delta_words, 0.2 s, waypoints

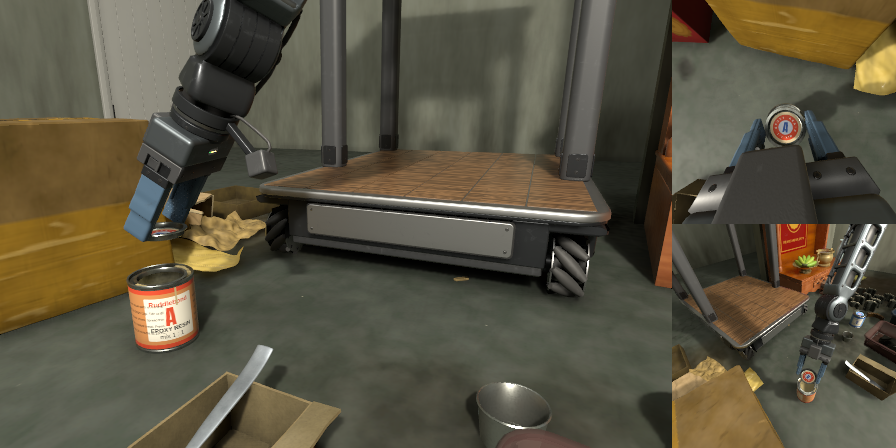R -208 125 490, -50 86 13, 24 -1 97, 58. Camera 279, 0 26 96, 100 1 0

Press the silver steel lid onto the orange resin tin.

R left 5 down 24 near 1 ccw 1 close 9
